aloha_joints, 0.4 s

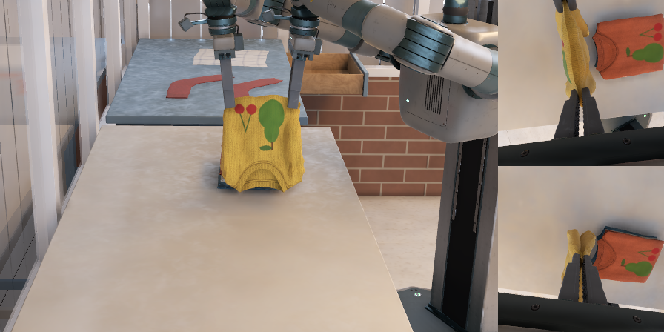R joints 107 7 -87 55 -73 104 -104, 696 -14 253, -9 4 -99, -41 -91 0, 6. L joints 110 23 -85 102 106 -95 57, 559 45 253, 10 -4 -99, -41 -91 0, 7. Torso joints 591. Base. Camera 1507 1687 792, -43 -84 -35, -89 45 2
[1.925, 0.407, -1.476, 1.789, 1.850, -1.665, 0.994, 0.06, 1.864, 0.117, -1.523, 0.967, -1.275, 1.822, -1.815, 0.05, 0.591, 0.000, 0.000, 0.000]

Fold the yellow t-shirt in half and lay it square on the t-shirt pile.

[1.919, 0.402, -1.479, 1.790, 1.844, -1.659, 1.000, 0.00, 1.857, 0.132, -1.524, 0.989, -1.277, 1.817, -1.812, 0.00, 0.591, 0.000, 0.000, 0.000]
